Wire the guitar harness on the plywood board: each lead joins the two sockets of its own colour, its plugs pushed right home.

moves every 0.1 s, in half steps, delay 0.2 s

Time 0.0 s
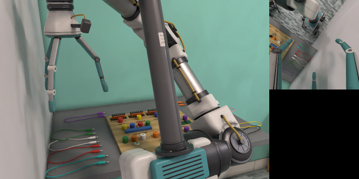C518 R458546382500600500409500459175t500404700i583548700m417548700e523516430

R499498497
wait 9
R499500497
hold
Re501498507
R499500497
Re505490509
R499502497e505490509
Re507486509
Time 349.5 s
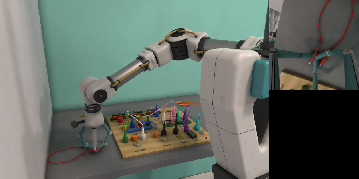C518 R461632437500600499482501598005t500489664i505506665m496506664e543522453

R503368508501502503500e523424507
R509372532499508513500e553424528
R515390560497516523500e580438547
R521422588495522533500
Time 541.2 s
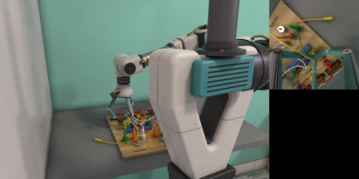C518 R487618478499600501450499587000t500496664i506505665m494505665e576520480

Rt500515491i478486487m522486487
R503528493
Rt500516490i477486486m523485486
R503526493
R503518493t500509494i484490491m516490491
R503508493t500496500i498498498m502498498
R503502493t500486503i508504502m492504502
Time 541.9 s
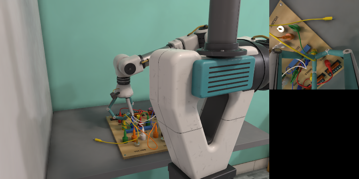C518 R487618478499600501450499587000t500496664i506505665m494505665e576520480

R504494491t500485504i511505503m489506503
R503476493t500488504i512506504m488506504
R500452496500498500500t500497501i504502501m495502501
R495424496500492500500m500500501e504456495
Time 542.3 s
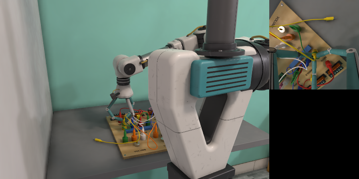C518 R488619477500600500450500586017t500484666i513507666m488508666e576520480

R489404491500482500500m502499500
R479414483500462500500
R470442477500442500500
R463470474501430498500
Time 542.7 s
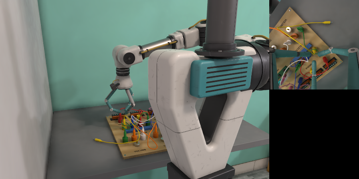C518 R487606477500600500445500583026t500481667i517510667m484509668e577514479

R461484474501424498500
R460492471501422498500e465500497
R462494472500422500500
R462498472500422500500
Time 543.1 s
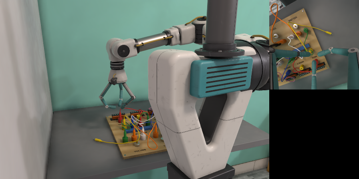C518 R481601473500600500416500555025t500481667i517510667m484509668e572511479

R462498472498422499500
R460500471498422499500
R460500471500424500500e464508494
R460504471500424500500e460510492
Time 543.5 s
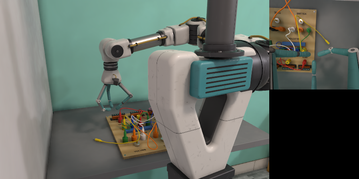C518 R475600469500600500401500512025t500481667i517510667m484509668e565512478

R462504472500422500500e464508492
R462506472500422500500
R462508472500422500500
R461512474500424500500
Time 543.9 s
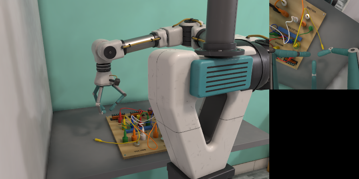C518 R468601464501600500406501467025t500481667i517510667m484509668e558514477

R459516473500422500500
R461526474500424500500
R464538472500428500500e465526490
R472560478500444500500e471536493
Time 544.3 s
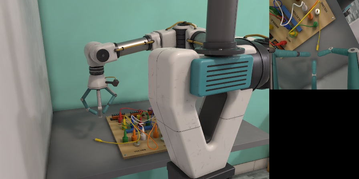C518 R462603460501600500430500429025t500481667i517510667m484509668e552517475

R482576486499462502500e478542495
R490572492
R497556497
R499530497502498501500
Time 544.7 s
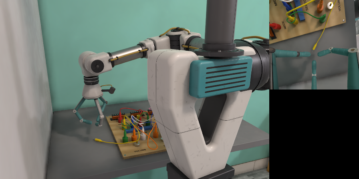C518 R457614457501600500455500411025t500481667i517510667m484509668e546522473

hold
hold
hold
hold
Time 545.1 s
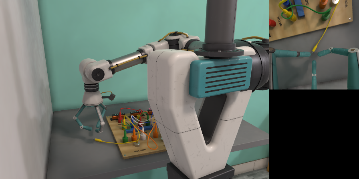C518 R457619457500600500457500410025t500481667i517510667m484509668e545526473

R504512495
R507526492
R512546492500498500500
R512556492
R509558493
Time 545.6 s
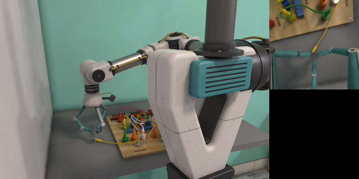C518 R458621457500600500457500410025t500481667i517510667m484509668e545527473

R505552493
R501536496
R499524497
R499512497
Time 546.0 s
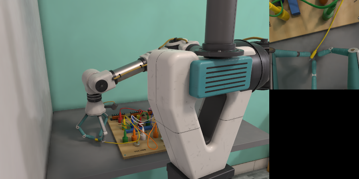C518 R459630456500600500457500410025t500481667i517510667m484509668e546533474

hold
hold
Rt500502501i498499500m503499500
Rt500504501i496498500m504497500
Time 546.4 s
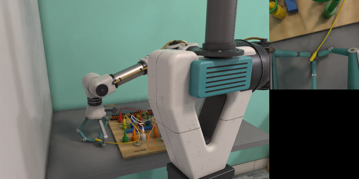C518 R459634456500600500457500410025t500481667i517510667m484509668e545535473

Ri496498500m504497500
Rt500504501i496498500m504497500
Rt500504501i496498500m505498500
R500502496t500499501i500499500m501500500
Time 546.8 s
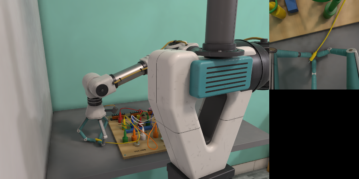C518 R459634456500600500457500410017t500485667i513508667m488507668e545535473

Rt500505497i494496496m506496496
Rt500511493i488492491m512492491
Rt500516490i483490488m516489488
Rt500514491i487491491
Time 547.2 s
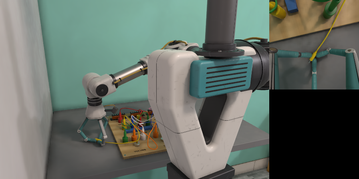C518 R459634456500600500457500410011t500486666i510506666m492506666e545535473

Rt500515492i488490492m513489491
hold
hold
hold
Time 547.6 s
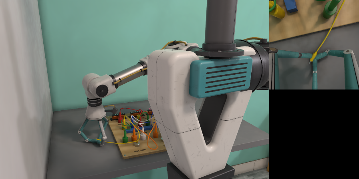C518 R459634456500600500457500409005t500488665i505506664m496506665e545535473

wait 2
R501486498
R501472498
R498444499500504500500e503464503
R499418497500508500500
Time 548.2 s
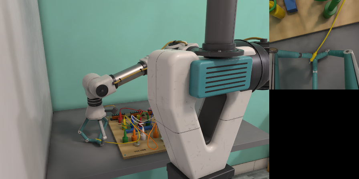C518 R459634456500600500457500409005t500488665i505506664m496506665e545535473

R497386497500516500500
R500366496501522498500
R499354497499526497500e512418498
R501352498499530497500
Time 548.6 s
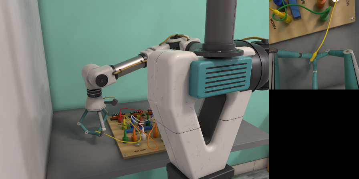C518 R459622456500600500454500411005t500488665i505506664m496506665e547527474

R502356501497536497500
R505362504496542494500
R507372509493548491500
R508382512489552489500e499442487
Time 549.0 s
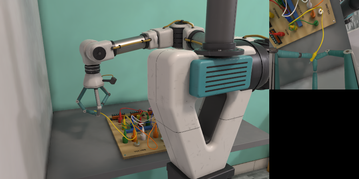C518 R459597456501600500439500421005t500488665i505506664m496506665e548514474

R512404518486560488500e506454490
R518424525483566489500e513462494
R525450534480570490500
R528468542480572492500
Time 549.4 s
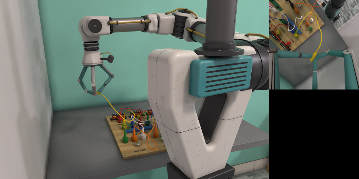C518 R461577458505600493418500442005t500488665i505506664m496506665e549504472

R531486547479574494500
R532496549478574495500
R534504550479574498500e565514520
R536508551480574501500e572514520
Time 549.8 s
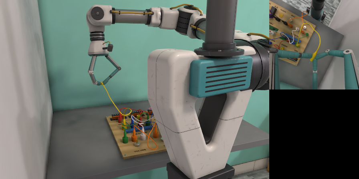C518 R466571464504598479402500481005t500488665i505506664m496506665e555502473

R535512553480574503500e581516518
R535516553481574505500
R535520553482574508500
R535520553483572510500
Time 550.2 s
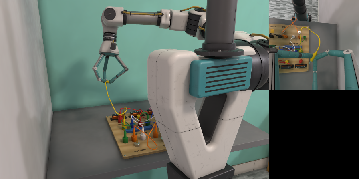C518 R471572472492594468403500524005t500488665i505506664m496506665e567504476

R535522553484572513500e603522507
R536524555486572514500
R534524555487572516500
R535528553489572517500
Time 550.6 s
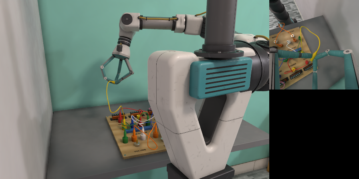C518 R476575481473590466422500563005t500488665i505506664m496506665e583508478

R534528555491572518500
R534530555493572519500e601520478
R534532555494572519500e597512474
R535534553496572520500e588512475
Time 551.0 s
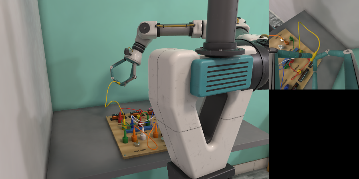C518 R480580492452584476455500589005t500488665i505506664m496506665e601511477

R535538553498572521500e581518475
R535542553501570520500
R532554549503568520500
R528570544503560519500
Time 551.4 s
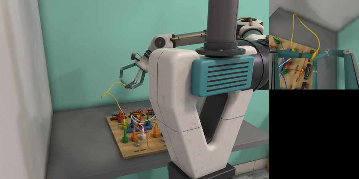C518 R486585504437577498496500600005t500488665i505506664m496506665e616513473

R517600526503542514500
R508620512
R502612501
R501584498e496554500
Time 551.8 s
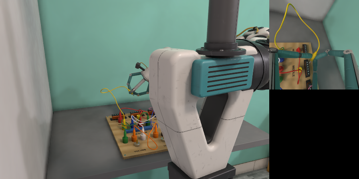C518 R490594513433571520528500596005t500488665i505506664m496506665e624524470

R506550491
R512530487
R514518482
R516512481
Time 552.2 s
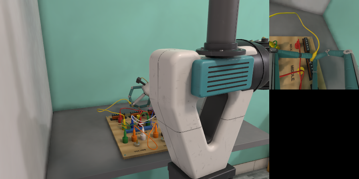C518 R491612514432570524534500594005t500488665i505506664m496506665e624535470

R514510482
R512508486
hold
hold
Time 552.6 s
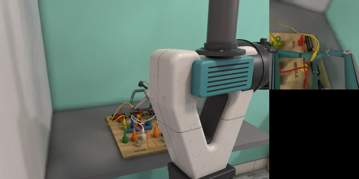C518 R494616511432570524534500594005t500488665i505506664m496506665e626537469

R500498496
hold
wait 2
R501504496501502503500
R503510493502502505500
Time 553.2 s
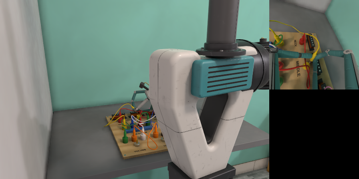C518 R495617510432570524534500594005t500488665i505506664m496506665e627538468

R506514491
R507512492
R507508494
R506506496
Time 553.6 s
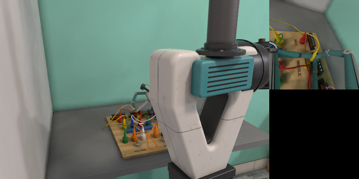C518 R495619509431568525534500594005t500488665i505506664m496506665e628541467

R506506496
R507506494
R507502494
R507500494499500497500
